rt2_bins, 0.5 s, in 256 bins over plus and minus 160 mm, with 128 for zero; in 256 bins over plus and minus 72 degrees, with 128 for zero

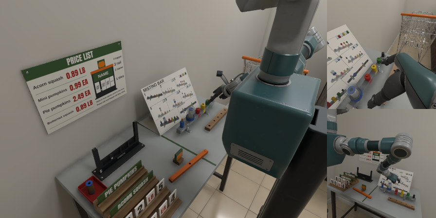R 363 -438 233, 60 7 -79, 12 -99 1, 96, tips 15 -12 123, 24 102 126, 7 107 126, -10 40 66, -22 39 59. Base. Camera -9 523 833, 49 -66 -57, -80 -60 0

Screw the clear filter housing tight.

1 128 128 128 128 128 128 0 128 128 128 128 128 128 128 128 128 128 128 128 128 128 128 128 128 128
